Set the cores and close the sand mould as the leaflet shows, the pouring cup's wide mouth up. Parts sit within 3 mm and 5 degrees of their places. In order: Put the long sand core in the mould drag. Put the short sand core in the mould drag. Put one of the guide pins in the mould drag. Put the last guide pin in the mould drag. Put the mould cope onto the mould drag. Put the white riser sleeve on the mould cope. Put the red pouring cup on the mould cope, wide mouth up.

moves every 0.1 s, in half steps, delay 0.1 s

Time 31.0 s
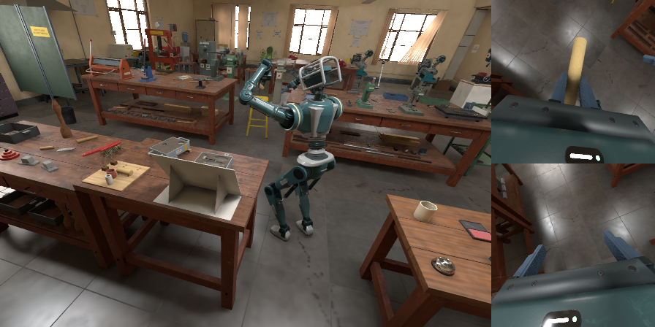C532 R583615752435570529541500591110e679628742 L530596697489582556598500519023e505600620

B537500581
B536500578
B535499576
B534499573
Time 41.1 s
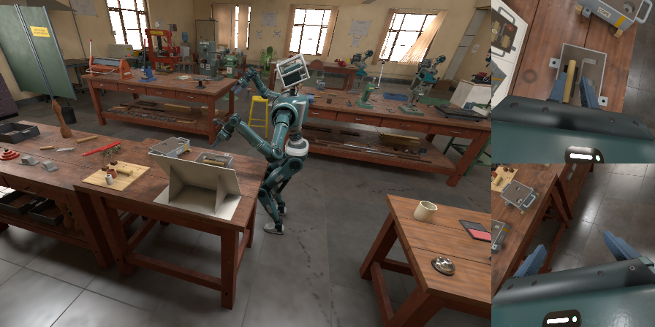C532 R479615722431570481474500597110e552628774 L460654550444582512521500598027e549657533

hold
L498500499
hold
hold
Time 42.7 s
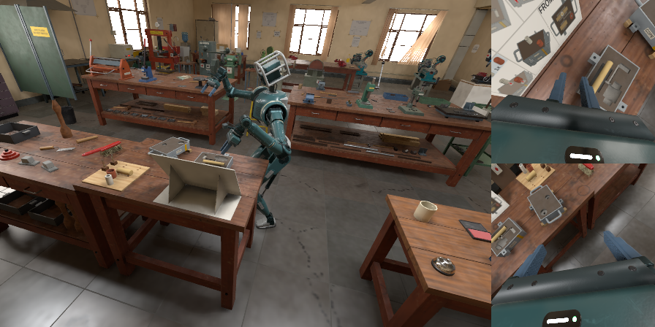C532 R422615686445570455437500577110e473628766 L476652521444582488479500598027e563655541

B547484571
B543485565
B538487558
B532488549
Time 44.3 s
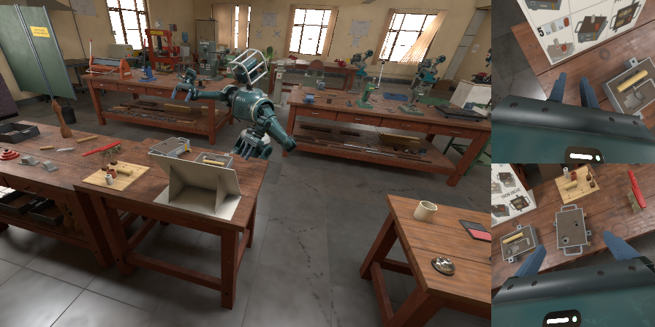C532 R387615635470570435409500542110e396628726 L507652510454582465439500579027e576655565

B516468552
B517466555
B518465557
B519464559
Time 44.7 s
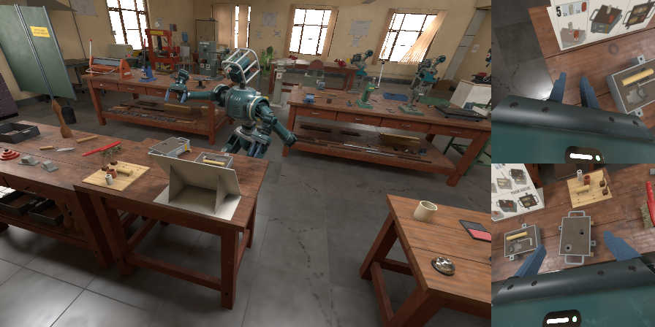C532 R381615622481570431404500527110e376628714 L520652518461582458427500568027e579655583

B519464560
B519464559
B519465558
B518466556
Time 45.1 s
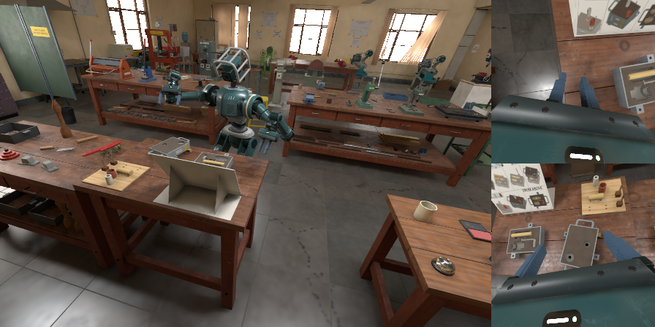C532 R378615607494570429400500509110e356628696 L532652529469582451416500554027e580655604

B516468553
B515470549
B514472545
B512475540
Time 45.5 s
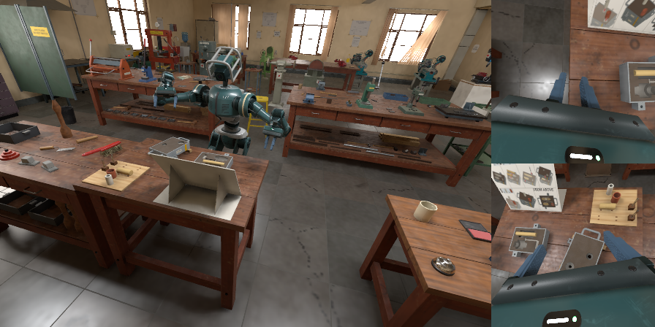C532 R377615593505570429400500493110e341628677 L542652541477582447408500540027e577655622

B510479534
B509483528
B507487521
B504491515
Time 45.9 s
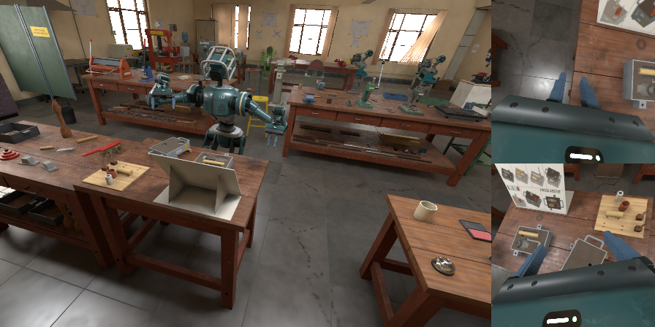C532 R377615584512570429401500483110e333628663 L547652549482582445405500531027e573655634

B502496507
B500498504
B498496506
B497491513
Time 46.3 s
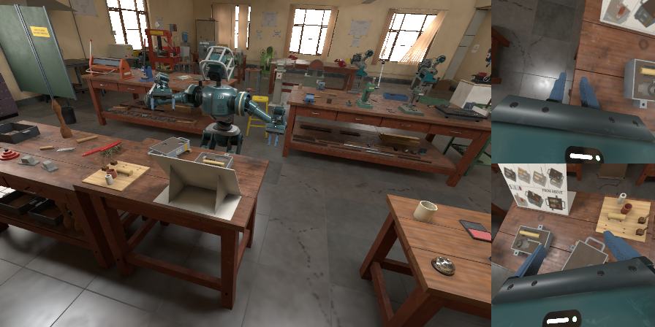C532 R378615582514570430402500481110e331628659 L548652551484582445404500528027e572655637

B496486519
B494482525
B493479531
B493475537
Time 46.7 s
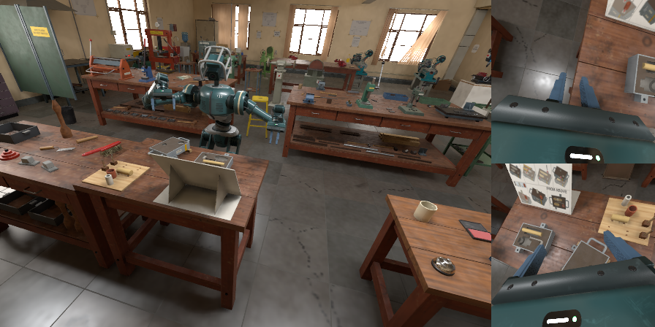C532 R380615581518570431403500475110e328628656 L552652561487582444402500522027e570655647

B492472541
B491469545
B490467549
B490465552
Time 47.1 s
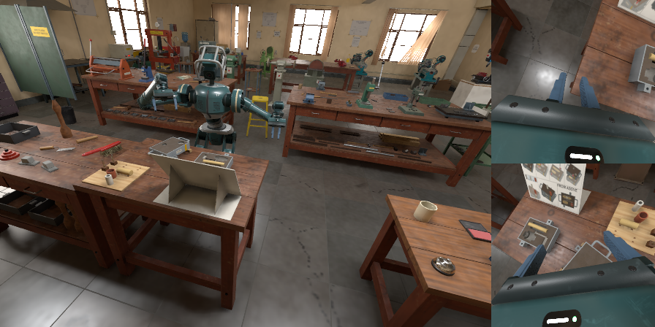C532 R384615580527570434407500462110e323628647 L557652582495582443400500509027e565655669

B490463553
B489462555
B489462556
B489462555
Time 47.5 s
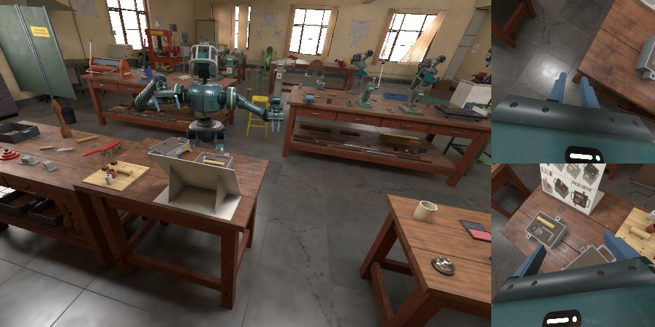C532 R389615579538570439415500447110e319628636 L559652610504582443400500493027e553655696

B489463554
B490464553
B490465551
B491467548
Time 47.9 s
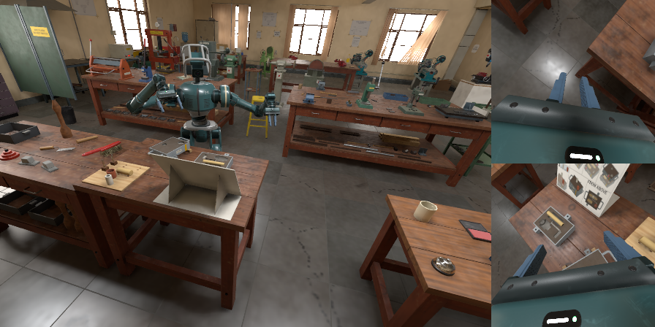C532 R395615579547570446425500434110e316628623 L558652637514582444403500476027e537655722

B491470544
B492473539
B493477534
B494481529
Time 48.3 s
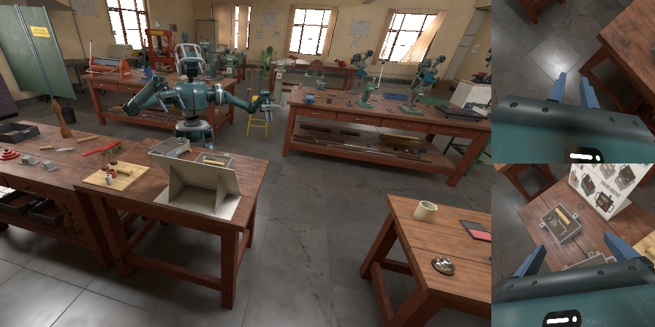C532 R399615579554570453434500425110e315628612 L553652658521582446407500464027e520655740

B495484524
B496488518
B497493511
hold
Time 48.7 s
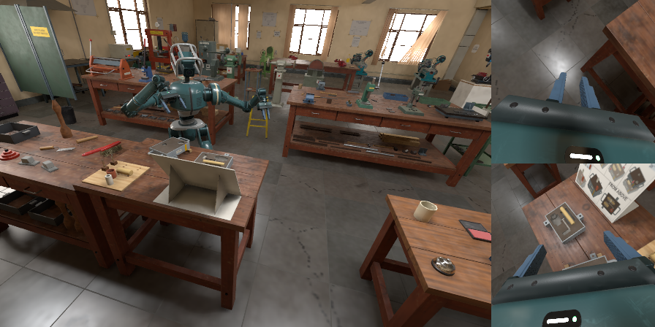C532 R401615580557570456439500421110e315628606 L549652669524582448409500458027e510655749

hold
hold
hold
hold
hold
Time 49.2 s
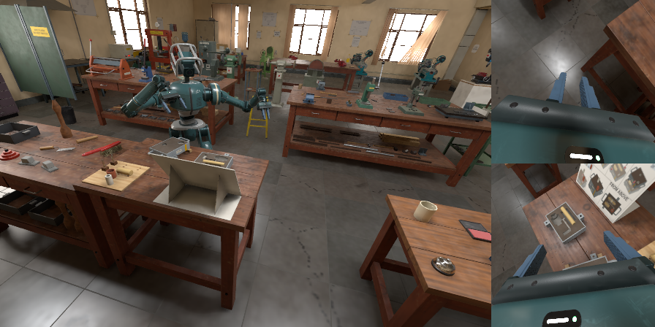C532 R401615580557570456439500421110e315628606 L549652669524582448409500458027e510655750

R485512490499498502460
R467526477498496504460
R447542464497494505460
R435552456496492507460
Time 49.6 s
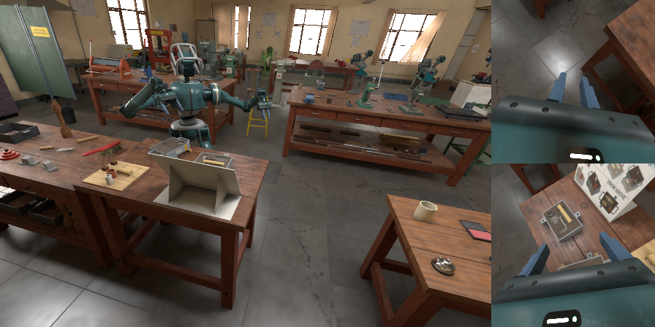C532 R397619577556570457441498419091e312630607 L549652670524582448409500458027e510655750

R428556452496490507460
R427558449496490507465
R427560449496490507500
R427558449498490508500
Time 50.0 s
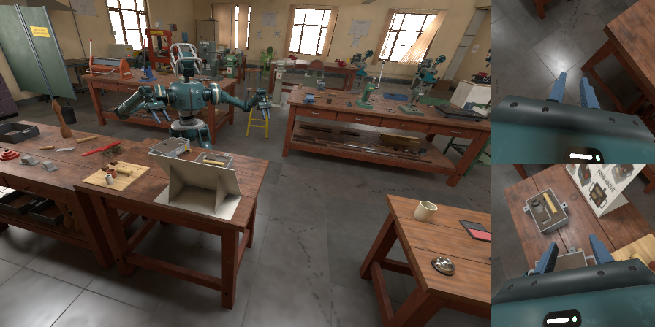C532 R381631566555572459447492415055e298636615 L549652670524582448409500458027e510655750

R426558451498490508500
R426558451496490507500
R427558449496492507500
R427558449495492509500
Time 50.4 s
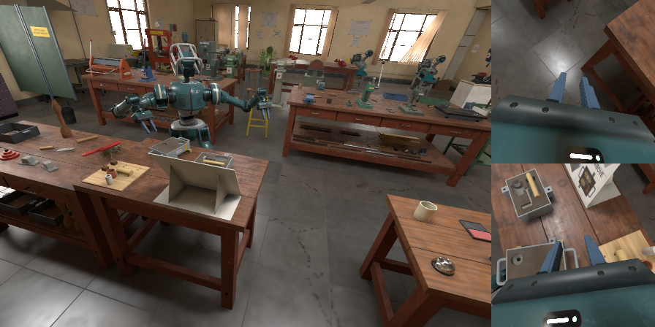C532 R364644555554575461454488412043e288638622 L549652670524582448409500458027e510655750

R427560449495490509500
R426560451496490507500
R427558449496490507500
R427558449495492509500
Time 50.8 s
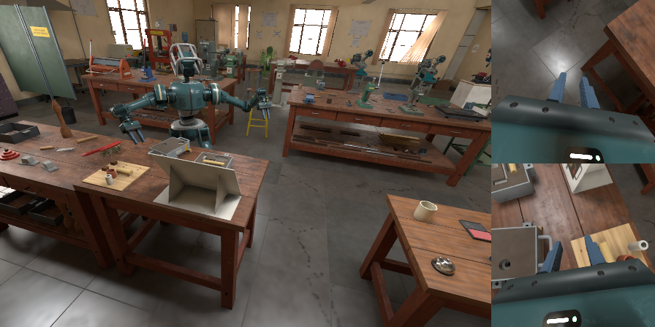C532 R348657544553577463462483409043e284640626 L549652670524582448409500458027e510655750

R429560450495492509500
R431558451495490509500
R439548458496492507500
R452536467497494505500
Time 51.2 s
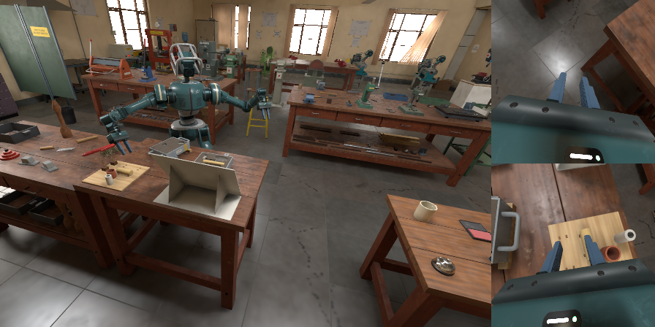C532 R332670533550579464469478407043e286642625 L549652670524582448409500458027e510655750

R470524479
R485514490499498502500
R494504494
R496500498499500502500
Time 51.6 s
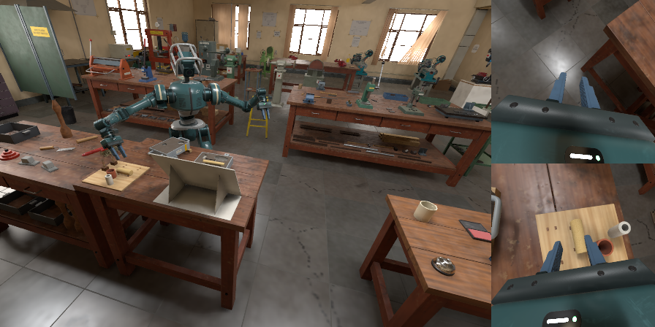C532 R326675530550579465472476407043e289643623 L549652670524582448409500458027e510655750

hold
R500500500
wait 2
R523506483
R540518467500498500500
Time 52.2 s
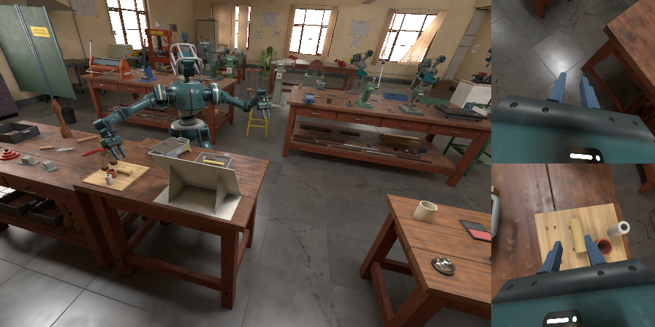C532 R326675529549580465472476407043e290643622 L549652670525582448409500458027e510655750

R533540468
R510556478
R497560485
R496556486
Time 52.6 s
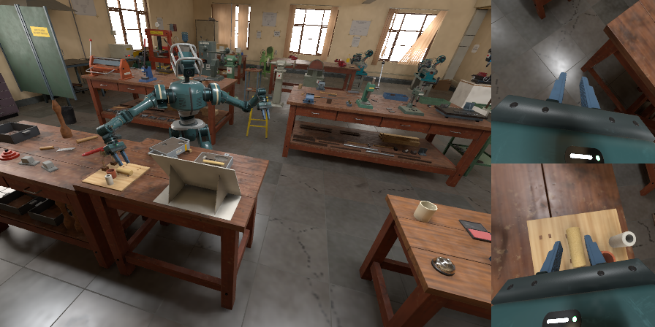C532 R332682523550580466473476407043e298646617 L550652670525582448409500458027e510655750

R499542490
R498524495
hold
hold
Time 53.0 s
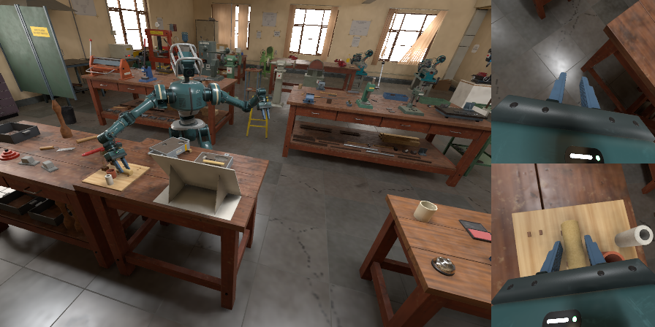C532 R331692521550580465473476407043e302648615 L549652670525582448409500458027e510655750

R501500498500500500494
hold
hold
hold
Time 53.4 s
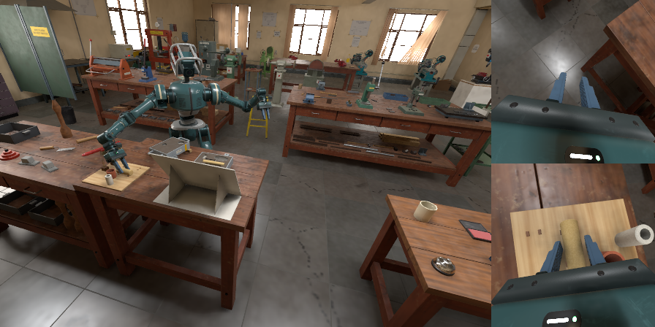C532 R331692521550580465473476407043e303648615 L549652670525582448409500458027e510655750

hold
R500500500500500500494
hold
R500500500500500500494
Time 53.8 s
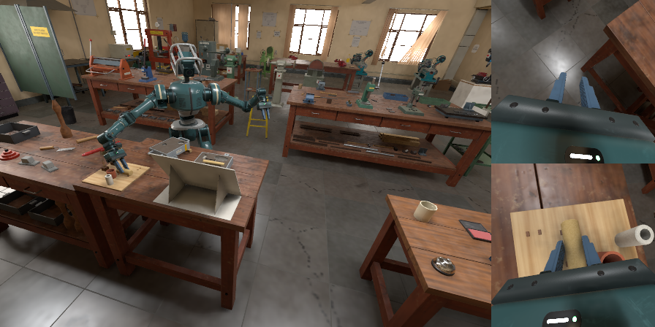C532 R331692521550580465473476407034e303648615 L549652670524582448409500458027e510655750

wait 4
R500476500
R500450500
R500426500
R500416500
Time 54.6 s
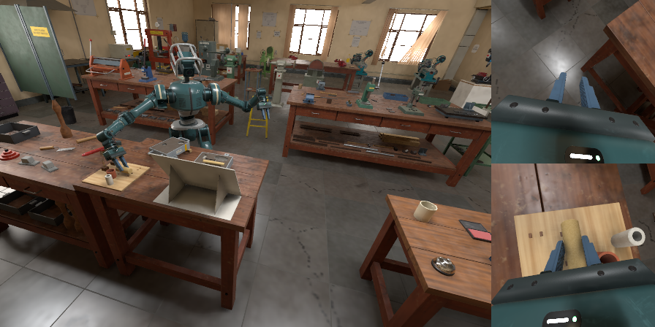C532 R331687521550580465473476407033e302646615 L549652669525582448409500458027e510655750

R500408500
R500408500
R498410499
R500416500
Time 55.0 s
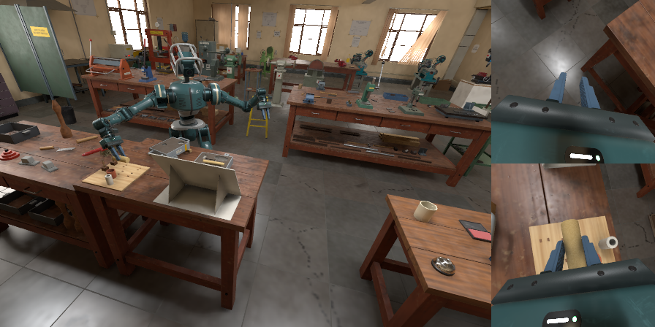C532 R331667521550580465473476407033e300639614 L549652670525582448409500458027e510655750

R500434500
R501454498
R501476498
hold
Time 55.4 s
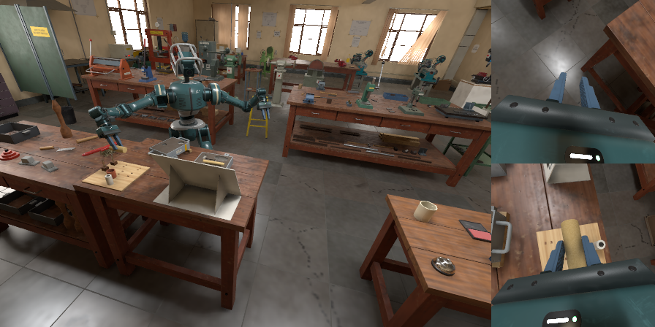C532 R331653521550580465473476407033e302632612 L549652670525582448409500458027e510655750

hold
hold
B501504500
B501510500
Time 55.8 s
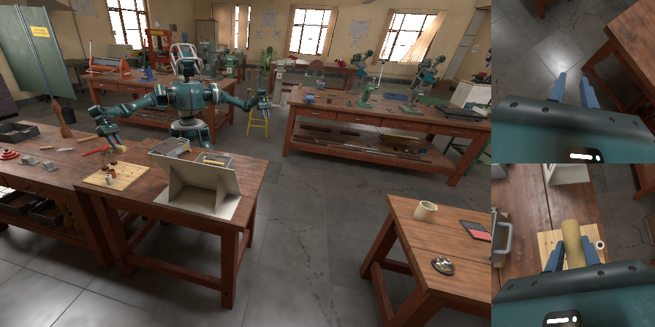C532 R331652521550580465473476407033e302631612 L549652670525582448409500458027e510655750

B502517500
B503523500
R502498501 B503528500
B503531500
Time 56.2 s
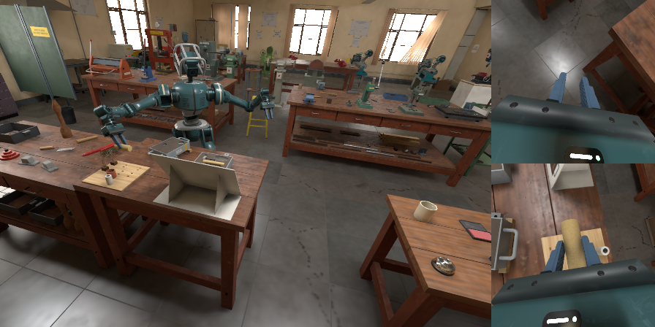C532 R341652524550580465473476407033e312631614 L559652672525582448409500458027e519655753

B504533500
B504533500
B504532500
B504530500
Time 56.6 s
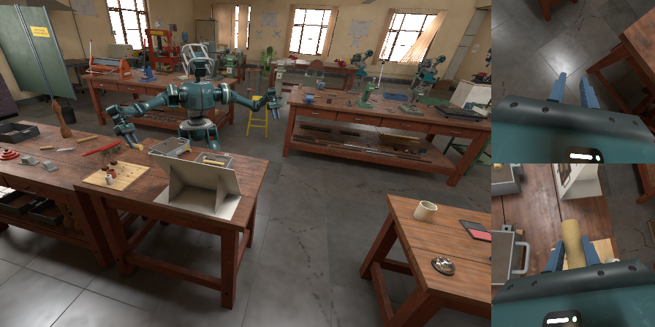C532 R353652527550580465473476407033e322631617 L571652676524582448409500458027e530655756

B503527500
B502521500
B502515500
B501508500
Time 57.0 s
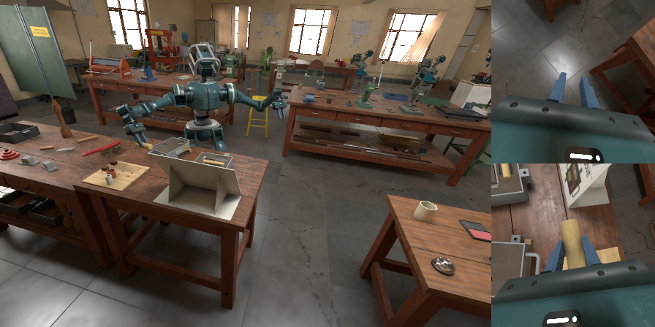C532 R364652530550580465473476407033e334631621 L582652679524582448409500458027e541655760

hold
hold
R525506509503500499500
R557512517
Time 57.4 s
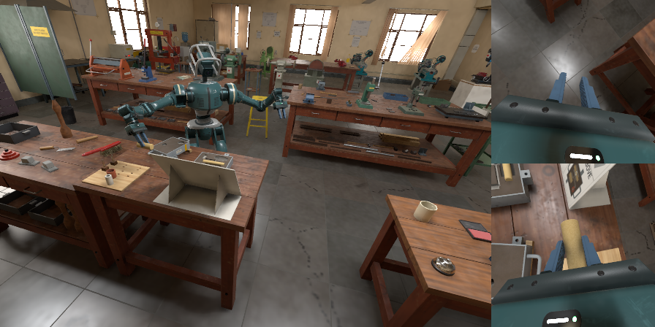C532 R365652531550580465473477407033e336631621 L583652679525582448409500458027e543655760

R584516525504498500500
R595518531505498498500
R601520532506498497500
R601520532506498497500
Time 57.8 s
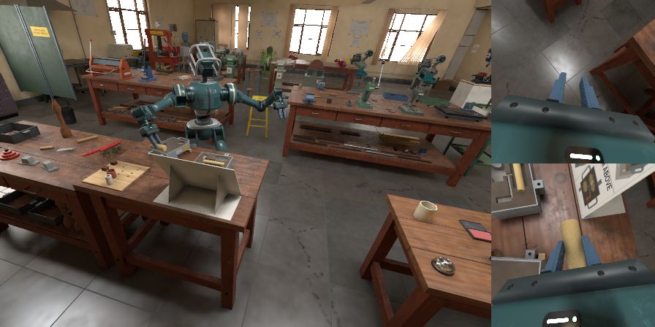C532 R384656536550581469474480406033e336636622 L583652679525582448409500458027e543655760

R601520532505498498500
R601522532507498499500
R602520530506498497500
R602520530505498498500
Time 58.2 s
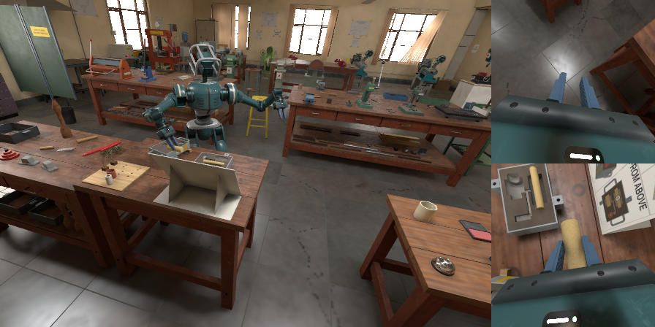C532 R407661543552581474475485404033e342640620 L583652679525582448409500458027e543655760

R601520532505498498500
R603520533505498498500
R601520532505498498500
R602520530506498497500
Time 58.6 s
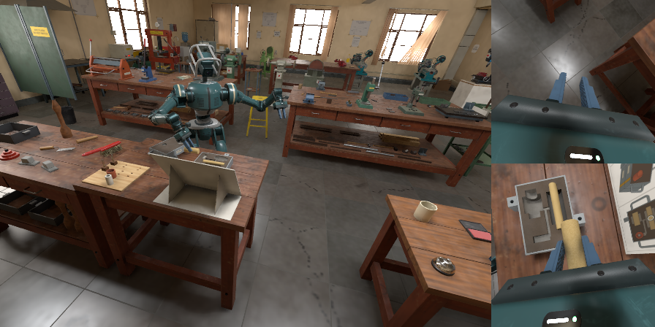C532 R429666549553582478476489403033e352643617 L583652679525582448409500458027e543655760

R602520530506500497500
R601520532507500499500
R601518532505498498500
R601520532505498498500
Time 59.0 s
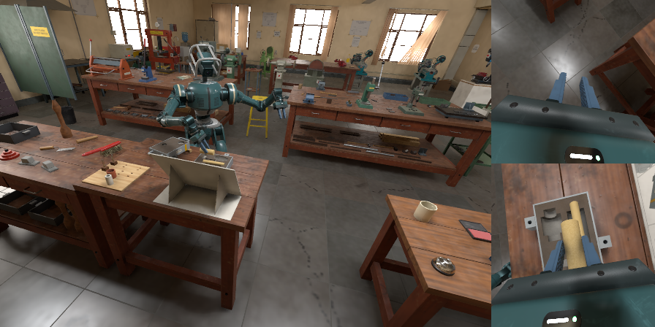C532 R452670556554582483477495403033e367645615 L583652679525582448409500458027e543655760

R597522530505498498500
R590522526505498498500
R558526518
R523530508503500499500
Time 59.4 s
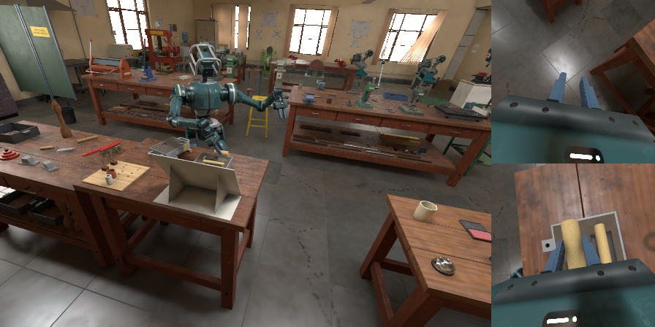C532 R472675562556582487478499402033e384644616 L583652679525582448409500458027e543655760

R502524501
R500512500
hold
hold
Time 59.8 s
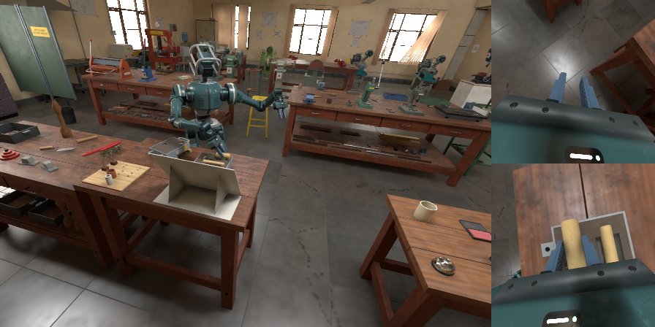C532 R474680562556582488478500402033e386646617 L583652679525582448409500458027e543655760

hold
R485502503498502499500
R473506508e467526502
R478512506501502498500e478524504
R494514503e492510502
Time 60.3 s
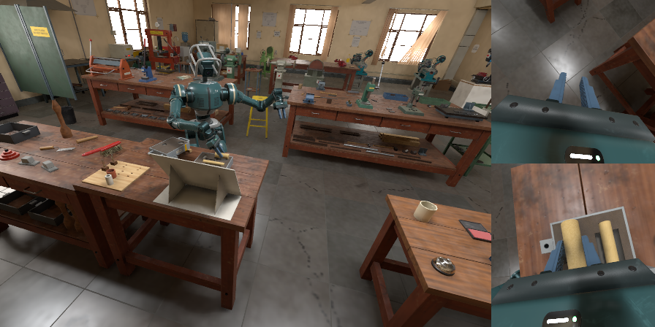C532 R471681563556582486477499403033e383649617 L583652679524582448409500458027e543655760

R500518500
R500522500
R500522500
R500518500
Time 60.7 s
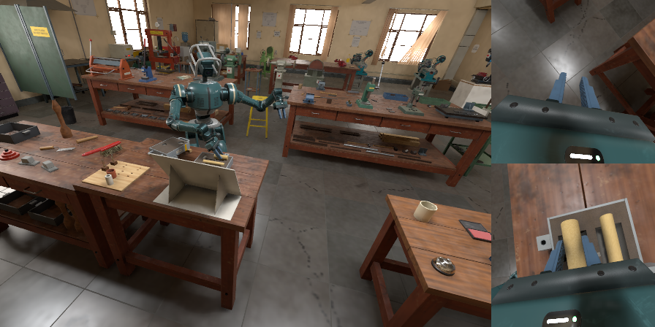C532 R470685563556582487477500403033e382651618 L583652679525582448409500458027e543655760

hold
hold
hold
R500506500500500500510
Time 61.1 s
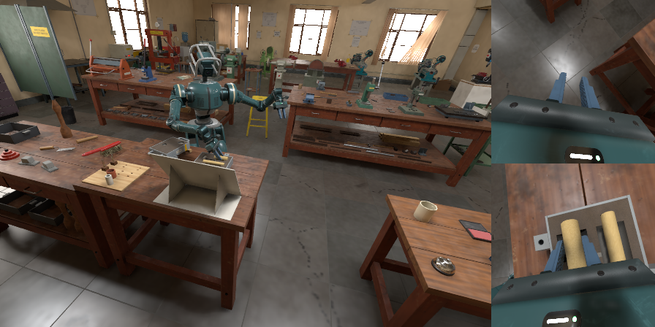C532 R470686563557581487477500403033e382652618 L583652679525582448409500458027e543655760

R500506500500500500503
hold
hold
hold
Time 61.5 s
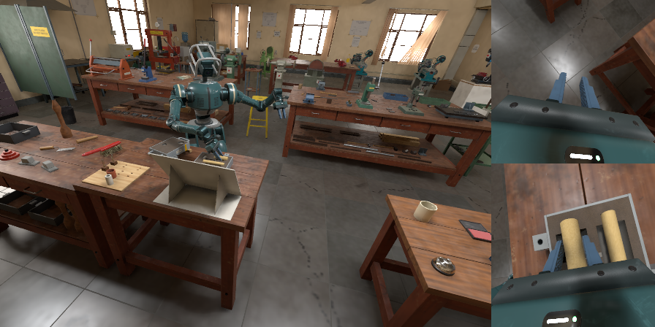C532 R470687563556581487477500403036e382652618 L583652679524582448409500458027e543655760

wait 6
R500466500
R494436499
R470438493499508502500
R443462487499518502500
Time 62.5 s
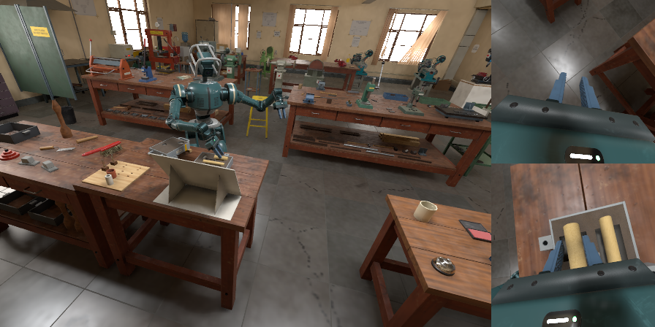C532 R470680563557581486477500403036e381649617 L583652679524582448409500458027e543655760

R417482480498526499500
R402494479498530499496
R394498477498530499500
R394498477498530499500
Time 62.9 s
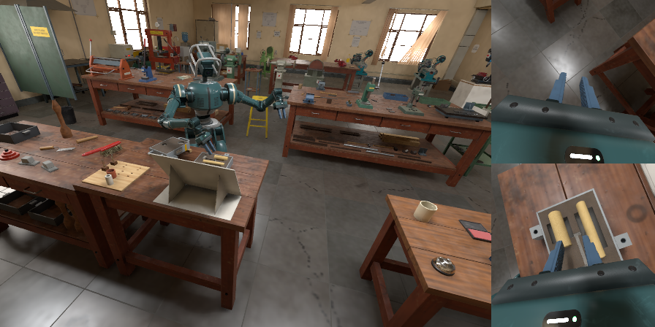C532 R453675560553581475460499409033e365649617 L583652679524582448409500458027e543655760

R394498477498532499500
R396500478498532499500
R394500477498532499500
R393498479500532500500
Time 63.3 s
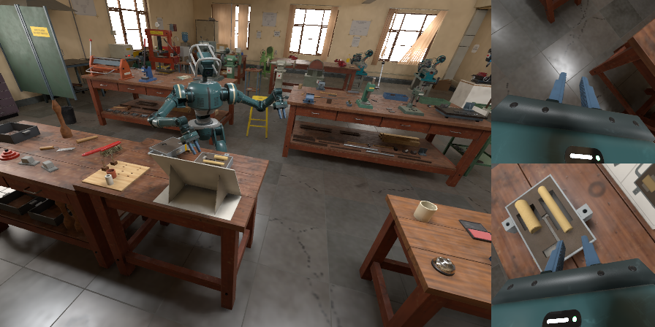C532 R429674555547580462439498421032e347650621 L583652679524582448409500458027e543655760

R393498479500530500500
R394498477498530499500
R393498479497532501500
R393498479497532501500
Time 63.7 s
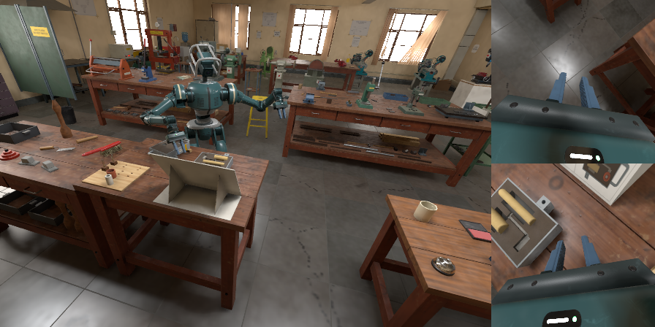C532 R406674551537579451422498437032e332648627 L583652679524582448409500458027e543655760

R393500479498532499500
R393500479498532499500
R392498480498532499500
R391498479498532499500
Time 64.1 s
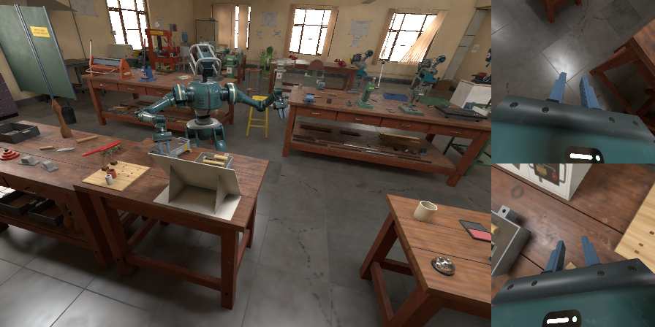C532 R382673546524578442409498458032e321644634 L583652679524582448409500458027e543655760

R391498479497532501500
R392498480497530501500
R392498480498530499500
R392498480498532499500
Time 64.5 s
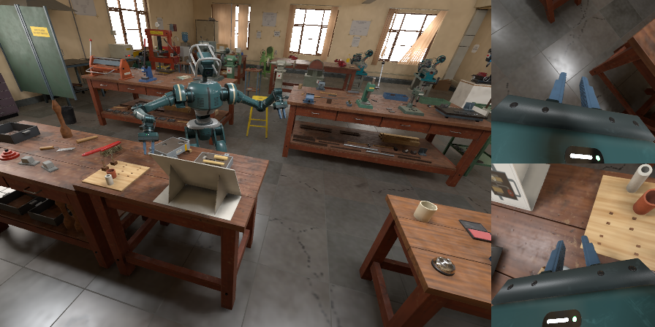C532 R358673542510577437402498481032e314640641 L583652679524582448409500458027e543655760

R392500480498532499500
R391498482498532499500
R391498482497532501500
R391498482497532501500
